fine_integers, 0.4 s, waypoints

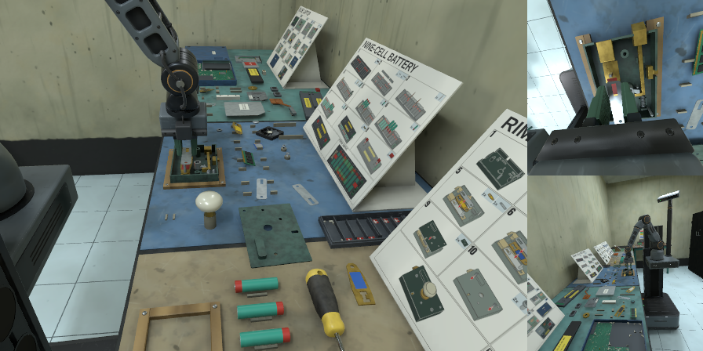R 273 -324 860, 25 0 -97, -1 -100 -1, 21. Base. Camera -472 -364 1225, 84 -16 -51, -16 -99 4
27295,-32407,86009,-31123,218,-3900,2099,0,0,0

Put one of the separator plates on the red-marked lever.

29517,-31860,85401,-31123,218,-3892,1134,-5,0,-1
